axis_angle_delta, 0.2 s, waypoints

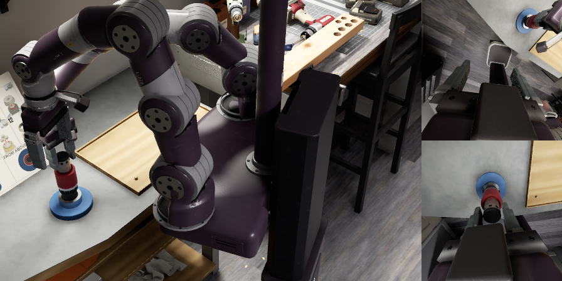R 498 1 176, -1 0 -100, -33 -94 0, 46. L 371 184 399, 0 0 -100, 0 -100 0, 94. Base. Camera -344 1052 1309, 28 -71 -64, -93 -36 -1

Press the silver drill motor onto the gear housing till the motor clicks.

right position: 0.0 0.0 0.7; rotation: 0.87 -0.28 0.41 0.3
left position: 0.0 0.0 0.0; rotation: 0.63 -0.78 -0.05 0.1
base: 0.0 0.0 0.0
